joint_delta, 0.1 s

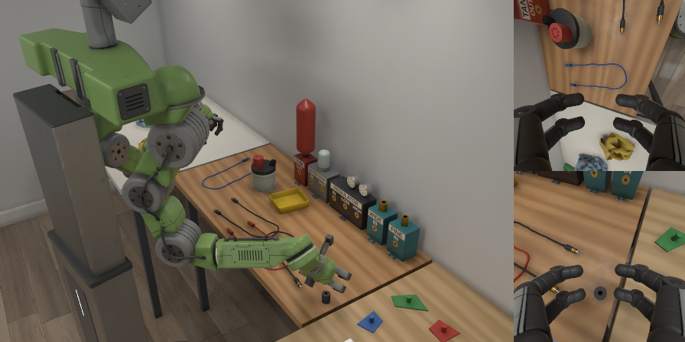R joints 52 -34 40 92 64 -98 55, 395 -375 70, 60 14 -79, 23 -97 1, 40, tips 18 -28 131, 18 28 131, -18 28 131, -18 -28 131. L joints 18 -9 41 101 123 144 102, 495 331 223, 36 12 -93, -93 9 -35, 40, tips 18 28 131, 18 -28 131, -18 -28 131, -18 28 131. Torso joints 738. Base. Camera -417 -1100 1061, 53 68 -51, 77 -64 -5

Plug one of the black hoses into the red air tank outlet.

R501495512506507483514499t500500500i500500500m500500500r500500500 L500500500500500500500501t500500500i500500500m500500500r500500500
